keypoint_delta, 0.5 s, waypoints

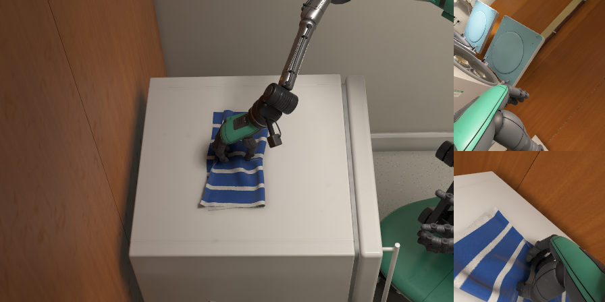R -68 1502 1092, -3 100 -1, -100 -3 -2, 38, tips 16 20 124, 21 73 125, 4 74 125, -13 69 122, -28 71 109. L 329 1286 784, -89 -2 45, 43 27 86, 96, tips 15 12 123, 21 -106 124, 4 -106 125, -13 -107 122, -28 -104 102. Camera 1518, -5 80 59, 100 6 0

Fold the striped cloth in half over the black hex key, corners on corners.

R500501500539502501460499499t499479500i500519500m500520500r500520501l499522498 L500500500
